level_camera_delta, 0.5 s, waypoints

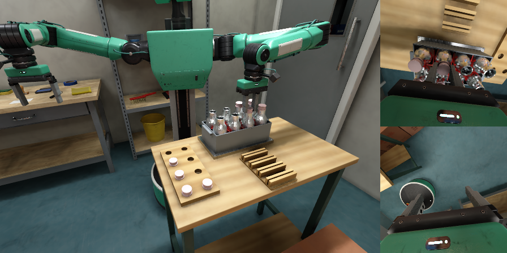R -547 209 619, 0 100 0, -99 0 -11, 110. L 231 296 680, 0 100 -1, -94 0 -35, 30. Base. Camera 466, -2 48 88, 100 4 0

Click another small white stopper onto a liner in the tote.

R500500500500500500500 L500502500500500500522 B500500500
